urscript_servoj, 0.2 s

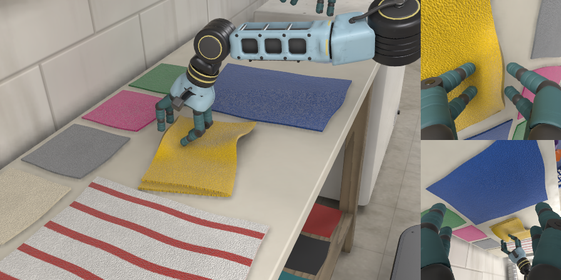R joints 105 14 -98 83 -79 66 101, 520 70 209, 20 32 -93, -85 53 0, 112, tips 19 -66 131, 19 66 131, -19 66 131, -19 -66 131. L joints 66 46 -59 43 -110 60 -5, 664 485 49, 44 4 -90, 90 2 44, 39, tips 19 28 132, 19 -28 131, -19 -27 131, -19 28 131. Torso joints 702. Camera 192 1217 536, 41 -75 -51, -89 -44 -6
servoj([1.8359, 0.2394, -1.7018, 1.4524, -1.3818, 1.1581, 1.7668]) # right
rq_move(0) # right
set_thumb([0.019, -0.066, 0.131]) # right
set_index([0.019, 0.066, 0.131]) # right
set_middle([-0.019, 0.066, 0.131]) # right
set_ring([-0.019, -0.066, 0.131]) # right
servoj([1.1461, 0.7982, -1.0267, 0.7554, -1.9247, 1.0531, -0.0851]) # left
rq_move(166) # left
set_thumb([0.019, 0.028, 0.132]) # left
set_index([0.019, -0.028, 0.131]) # left
set_middle([-0.019, -0.027, 0.131]) # left
set_ring([-0.019, 0.028, 0.131]) # left
set_torso([0.702])

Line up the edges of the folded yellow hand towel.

servoj([1.1608, 0.7787, -1.0271, 0.7205, -1.9259, 1.0535, -0.1014]) # left
rq_move(165) # left
